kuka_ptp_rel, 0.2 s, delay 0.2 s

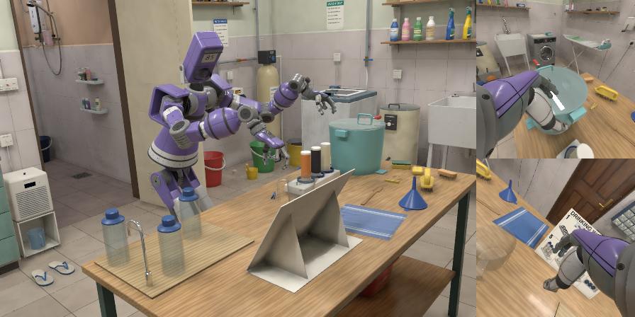R joints 91 46 -48 73 54 -74 20, 655 -341 248, 0 0 -100, 100 -6 0, 63, tips 15 8 124, 24 86 125, 6 86 125, -10 40 66. L joints 76 41 -19 96 24 -94 84, 638 346 330, 50 -28 -82, -48 -88 0, 64, tips 15 -7 125, 24 -86 126, 6 -86 126, -10 -40 66. Torso joints 457. Base. Camera 1333 -1782 742, -48 83 -28, 87 49 -5

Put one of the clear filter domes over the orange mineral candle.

R: PTP_REL {A1 -0.01, A2 -0.03, A3 0.02, A4 -0.31, A5 0.10, A6 0.15, A7 -0.23}
R: GRIP(63.0)
L: PTP_REL {A1 0.14, A2 -0.15, A3 -0.17, A4 -0.05, A5 -0.14, A6 -0.08, A7 0.05}
L: GRIP(64.1)
SET_base({forward 0.9, left -10.4, turn_left -1.86})
